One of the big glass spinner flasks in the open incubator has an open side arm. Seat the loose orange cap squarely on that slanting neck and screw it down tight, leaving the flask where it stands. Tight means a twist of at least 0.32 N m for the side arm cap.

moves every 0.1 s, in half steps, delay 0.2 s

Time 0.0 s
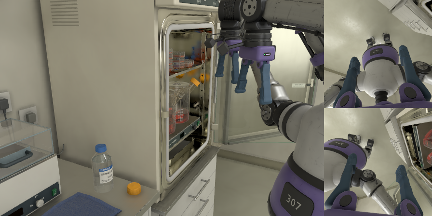C518 R556551481500600500473500596100e592524547 L559551423500600500474500596100e600511356

hold
R500502500 L500502500
R500510500e500510500 L500510500e500510500
R500522500e500522500 L500522500e500522500
R500532500e500532500 L500532500e500534500
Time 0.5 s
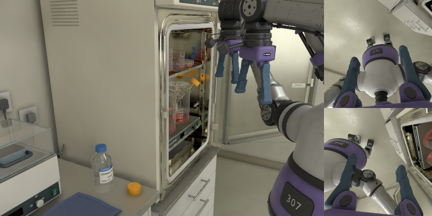C518 R556551481500600500473500596100e592524547 L559551423500600500474500596100e600511356

R500538500e500538500 L500540500e500538500
R500546500e500544502 L500548500e498542498
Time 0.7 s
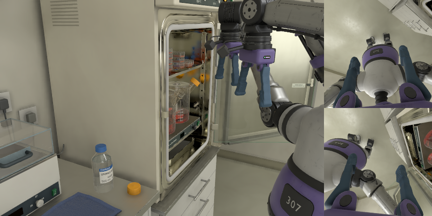C518 R556553481500600500473500596100e592526547 L559553423500600500474500596100e600513356

R500552500e499546504 L500552500e498544498
R500548500e500544502 L500546500e498544500
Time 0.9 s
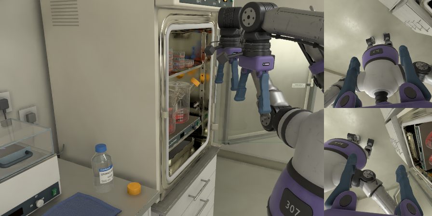C518 R556558481500600500473500596100e592530547 L559558423500600500474500596100e600517356

R500540500e500542500 L500540500e500542500
R500538500e500540500 L500538500e500540500
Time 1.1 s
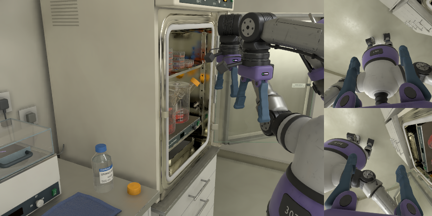C518 R556563481500600500473500596100e592536547 L559563423500600500474500596100e600522356

R500542500e500540500 L500540500e500540500
R500540500e500540500 L500540500e500540500
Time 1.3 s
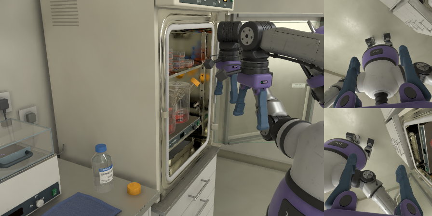C518 R556568481500600500473500596100e592540547 L559568423500600500474500596100e600527356

R500540500e500540500 L500540500e500540500
R500538500e500540500 L500538500e500540500
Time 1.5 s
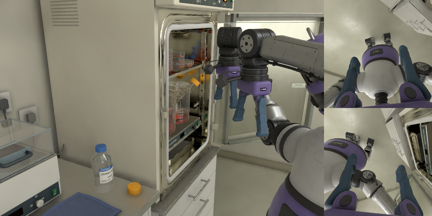C518 R556573481500600500473500596100e592545547 L559572423500600500474500596100e600531356

R500540500e500540500 L500540500e500540500
R500540500e500540500 L500540500e500540500
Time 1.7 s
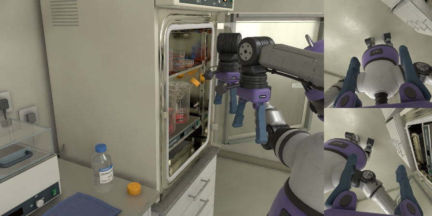C518 R556577481500600500473500596100e592549547 L559577423500600500474500596100e600536356

R500540500e500540500 L500540500e500540500
R500540500e500540500 L500540500e500540500
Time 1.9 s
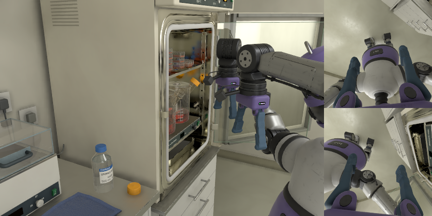C518 R556581481500600500473500596100e592553547 L559581423500600500474500596100e600540356

R500540500e500540500 L500540500e500540500
R500540500e500540500 L500540500e500540500
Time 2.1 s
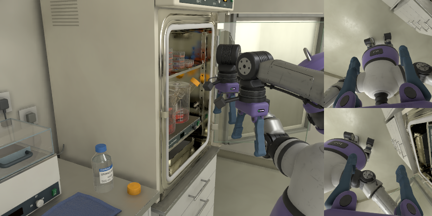C518 R556586481500600500473500596100e592558547 L559586423500600500474500596100e600545356

R500538500e500540498 L500538500e500540500
R500540500e500540500 L500540500e500540500
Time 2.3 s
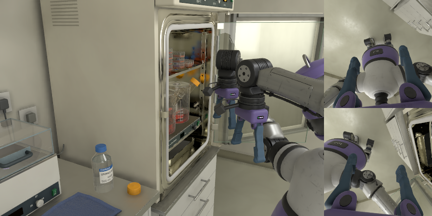C518 R556590481500600500473500596100e592562547 L559590423500600500474500596100e600549356

R500540500e500540500 L500540500e500540500
R500538500e500540500 L500538500e500540500
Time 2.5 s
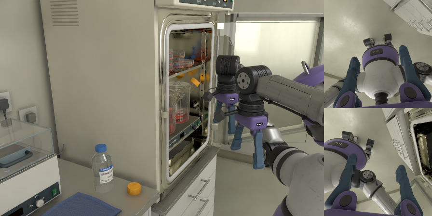C518 R556595481500600500473500596100e592567547 L559595423500600500474500596100e600553356

R500536500e500538498 L500536500e502540502
R500530500e501536496 L500530500e503538505
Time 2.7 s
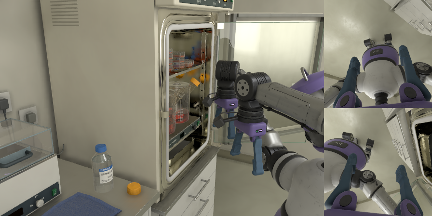C518 R556599481500600500473500596100e592571547 L559599423500600500474500596100e600558356

R500518500e501526496 L500518500e503528505
R500508500e500512498 L500508500e500514502
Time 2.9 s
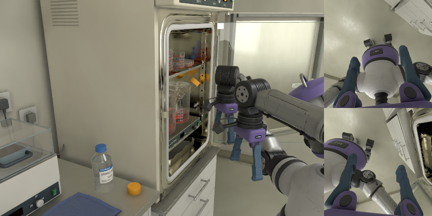C518 R556603481500600500473500596100e592576547 L559603423500600500474500596100e600562356

hold
hold
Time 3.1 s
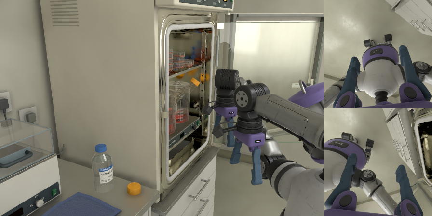C518 R556605481500600500473500596100e592579547 L559605423500600500474500596100e600566356

R483506495501506506491
R463512489502514513483
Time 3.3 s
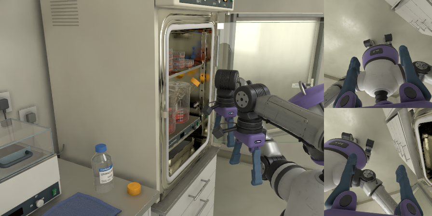C518 R556605481500600500473500596100e592579547 L559605423500600500474500596100e600566356

R446516482503520519500
R436520481504524525480
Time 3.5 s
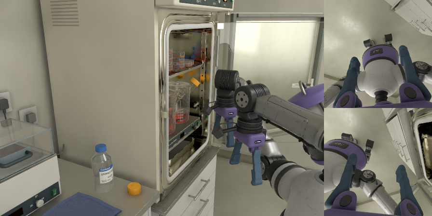C518 R555606481498600500475500597100e592579546 L559605423500600500474500596100e600566356

R431520479503526527500
R429520479503526527500e485482473
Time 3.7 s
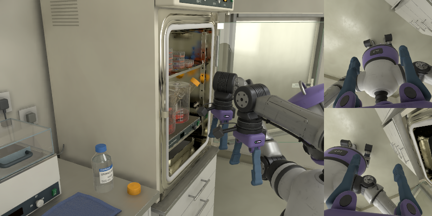C518 R551607479494600501480498598085e591577544 L559605423500600500474500596100e600566356

R429520479503526527500e465492478
R429520479501526527500e453498479
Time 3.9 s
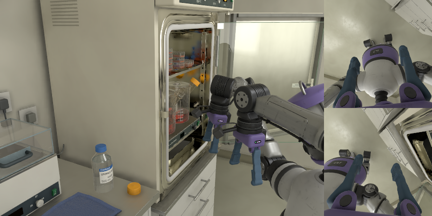C518 R542610476482598504492494600074e591574541 L559606423500600500474500596100e600566356

R429520479501528527500e449502477
R431520479503528527500e448502472
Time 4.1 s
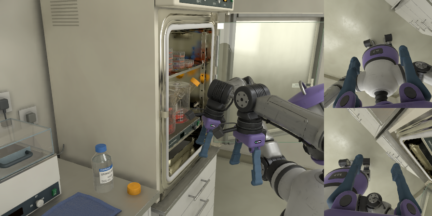C518 R534612474473596508503492600074e587573538 L559606423500600500474500596100e600566356

R431520479503526527500e446504470
R430520481503526527500e444506470
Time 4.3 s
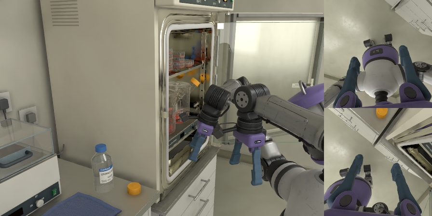C518 R526614472465593512515493599074e581573536 L559606423500600500474500596100e600566356

R430522483503526527500e443510467
R431526486503526527500e441516467
